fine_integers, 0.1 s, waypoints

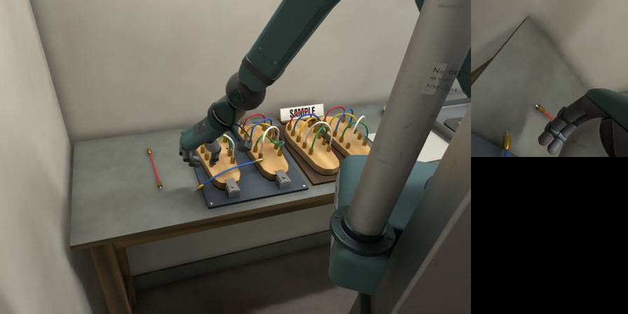R 179 496 90, 33 -6 -94, -24 96 -15, 23, tips 15 28 125, 21 66 125, 4 65 125. Base. Camera -436 279 612, 77 18 -61, 27 -96 6
17944,49569,8954,-3823,27817,-1527,2262,1489,2788,12457,2079,6557,12509,422,6544,12527,0,0,0

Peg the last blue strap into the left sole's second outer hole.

18080,49166,8530,-920,29141,-393,2216,1507,2788,12463,2075,6567,12508,422,6484,12541,0,0,8
